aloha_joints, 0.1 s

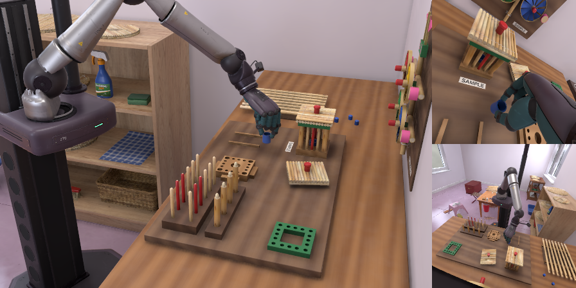R joints -49 47 2 82 -54 36 88, 516 430 83, 2 0 -100, 100 4 2, 10, tips 15 30 124, 15 65 125, 7 44 68, -10 40 60, -21 40 54. Torso joints 672. Base. Camera 1224 -633 684, -58 68 -45, 76 65 0
[-0.852, 0.815, 0.040, 1.428, -0.949, 0.632, 1.544, 0.10, 0.015, 0.030, 0.124, 0.015, 0.065, 0.125, 0.007, 0.044, 0.068, -0.010, 0.040, 0.060, -0.021, 0.040, 0.054, 0.672, 0.000, 0.000, 0.000]

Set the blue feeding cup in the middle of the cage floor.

[-0.791, 0.693, -0.009, 1.622, -0.988, 0.514, 1.548, 0.00, 0.016, 0.041, 0.121, 0.017, 0.054, 0.122, 0.007, 0.044, 0.065, -0.010, 0.041, 0.058, -0.021, 0.041, 0.053, 0.672, 0.000, 0.000, 0.000]
